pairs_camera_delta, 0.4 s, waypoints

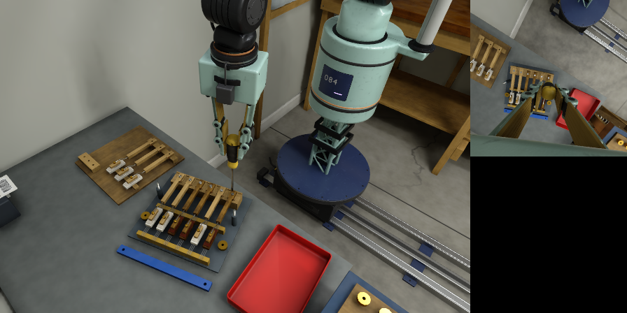R -5 -24 786, -1 70 72, 95 24 -21, 31. Base. Camera 785, 1 -70 -72

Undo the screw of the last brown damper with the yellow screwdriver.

position x=+0 y=+4 z=+3 rotation rx=-0.1 ry=+5.5 rz=+5.7 grip=-9 | base forward=+0 left=+1 turn_left=+0.0
